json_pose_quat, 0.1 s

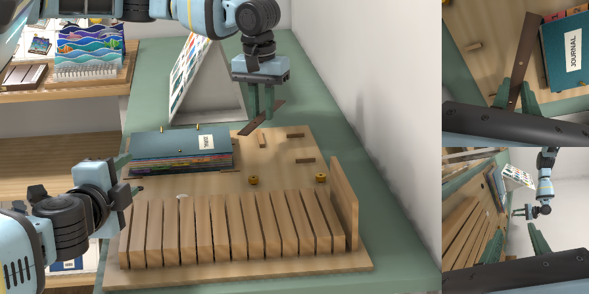R 335 -125 145, 36 93 -8, -8 12 99, 45. L 594 259 93, 1 0 -100, -87 49 -1, 21. Base. Camera 446 -1199 628, 4 92 -38, 100 -6 -5
{"right": {"position": [0.335, -0.125, 0.145], "rotation": [0.165, 0.093, 0.729, 0.657], "gripper": 0.045}, "left": {"position": [0.594, 0.259, 0.093], "rotation": [0.005, -0.506, 0.862, -0.003], "gripper": 0.021}, "base": [0.000, 0.000, 0.000]}

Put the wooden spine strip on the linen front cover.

{"left": {"position": [0.558, 0.267, 0.092], "rotation": [0.000, -0.400, 0.916, -0.001], "gripper": 0.000}}
